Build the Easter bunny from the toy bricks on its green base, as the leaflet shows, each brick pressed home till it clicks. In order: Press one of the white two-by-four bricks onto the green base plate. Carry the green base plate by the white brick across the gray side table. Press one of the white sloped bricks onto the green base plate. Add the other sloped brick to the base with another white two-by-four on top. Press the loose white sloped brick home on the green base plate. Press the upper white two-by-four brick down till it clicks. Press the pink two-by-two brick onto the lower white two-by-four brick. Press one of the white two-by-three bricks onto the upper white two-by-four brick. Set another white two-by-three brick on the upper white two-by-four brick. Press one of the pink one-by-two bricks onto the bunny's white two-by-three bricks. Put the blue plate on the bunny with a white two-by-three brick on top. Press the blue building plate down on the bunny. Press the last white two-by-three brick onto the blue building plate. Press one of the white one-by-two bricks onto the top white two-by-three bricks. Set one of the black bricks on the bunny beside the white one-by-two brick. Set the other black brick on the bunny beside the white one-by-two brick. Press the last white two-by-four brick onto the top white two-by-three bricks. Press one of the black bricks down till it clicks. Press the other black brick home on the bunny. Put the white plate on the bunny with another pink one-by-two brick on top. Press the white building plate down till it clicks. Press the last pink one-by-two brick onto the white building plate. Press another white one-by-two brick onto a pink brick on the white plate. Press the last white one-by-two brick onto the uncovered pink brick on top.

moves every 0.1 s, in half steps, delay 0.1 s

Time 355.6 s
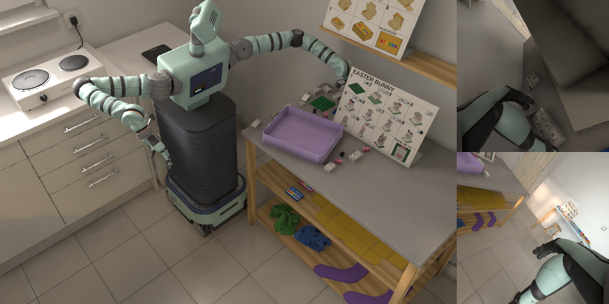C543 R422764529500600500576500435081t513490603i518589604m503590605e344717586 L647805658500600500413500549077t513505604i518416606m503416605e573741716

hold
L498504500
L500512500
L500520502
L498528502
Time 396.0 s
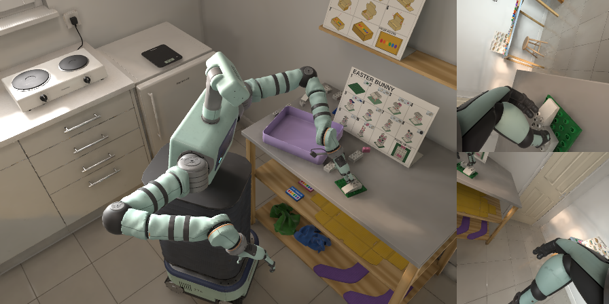C543 R509764413500600500598500482081t513490603i518589604m503590605e412717424 L607801533534593515460500592032t513484605i518440606m503440606e571731616

L490474588498476506500t500495500i500507500m500506500
L489486609495472507500t500495500i500507500m500506500
L487494619495468509500t500495500i500507500m500506500
L489498622495466507500t500495500i500507500m500506500
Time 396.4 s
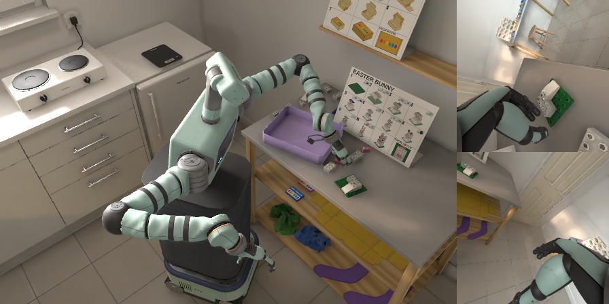C543 R509764413500600500598500482081t513490603i518589604m503590605e412717425 L605795551528595517446501584019t513478605i518448606m503447606e563725630

L488498624495468507500t500494499i500507499m500506499
L486498623495468507500t500494499i500507499m500507499
L486498623495466507500t500495500m500506500
L486496623495466507500t500496500i500502500m500504500
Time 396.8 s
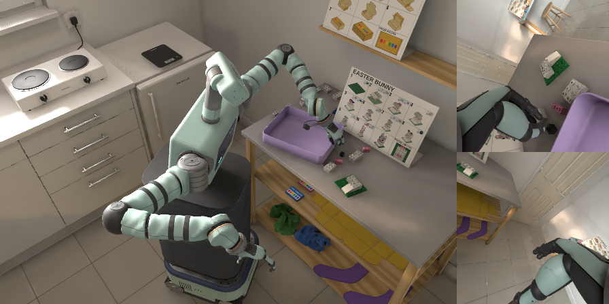C543 R509764413500600500598500482081t513490603i518589604m503590605e412717424 L603795578519596519427501568004t513472604i518456605m503454605e548722647

L487496621493468506500t500496500
L487496621492468505500t500495500
L487496621494466504500
L487496621494466504500t500498500i500502500
